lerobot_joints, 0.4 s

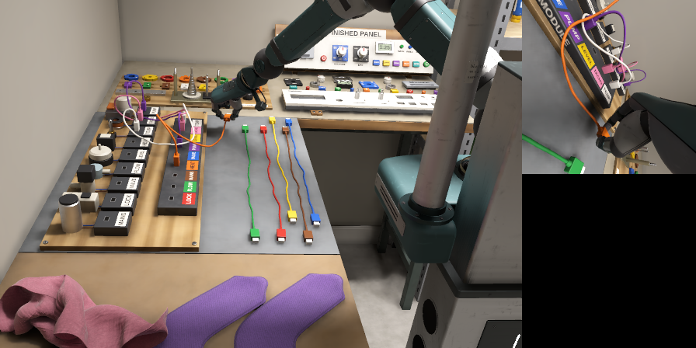R joints -46 48 86 -1 -43, 560 493 47, 48 -9 -87, 20 98 0, 5, tips 15 32 124, 16 61 125, 7 43 65. Torso joints 626. Base. Camera -749 527 608, 87 -9 -49, -7 -100 6
{"j1.pos": -45.6, "j2.pos": 48.3, "j3.pos": 86.2, "j4.pos": -0.7, "j5.pos": -43.0, "grip.pos": 5, "thumb_x.pos": 15.3, "thumb_y.pos": 32.4, "thumb_z.pos": 124.1, "index_x.pos": 15.9, "index_y.pos": 61.3, "index_z.pos": 125.4, "middle_x.pos": 6.8, "middle_y.pos": 43.4, "middle_z.pos": 64.7, "t1.pos": 626.3, "forward.pos": 0.0, "left.pos": 0.0, "turn_left.pos": 0.0}

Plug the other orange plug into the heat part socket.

{"j1.pos": -47.4, "j2.pos": 40.9, "j3.pos": 85.2, "j4.pos": 8.1, "j5.pos": -43.2, "grip.pos": 0, "thumb_x.pos": 16.1, "thumb_y.pos": 38.2, "thumb_z.pos": 122.6, "index_x.pos": 16.6, "index_y.pos": 56.1, "index_z.pos": 123.9, "middle_x.pos": 6.7, "middle_y.pos": 43.4, "middle_z.pos": 64.6, "t1.pos": 626.3, "forward.pos": 0.0, "left.pos": 0.0, "turn_left.pos": 0.0}
